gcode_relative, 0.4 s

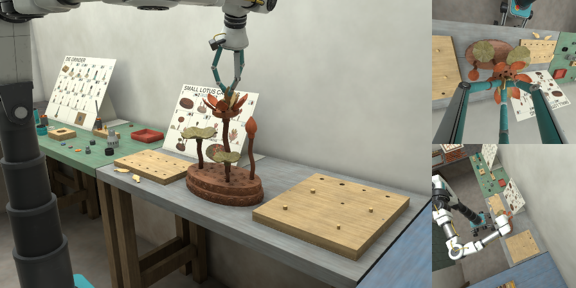R 504 -370 332, 16 32 -93, 40 84 36, 1, tips 0 -13 199, 4 2 200, -4 1 200. Base. Camera -303 -1208 543, 63 71 -31, 74 -68 -4

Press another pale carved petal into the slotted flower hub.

G91 G1 X-1.2 Y-2.0 Z-4.1 A0.0 B0.0 C0.0 S11.7
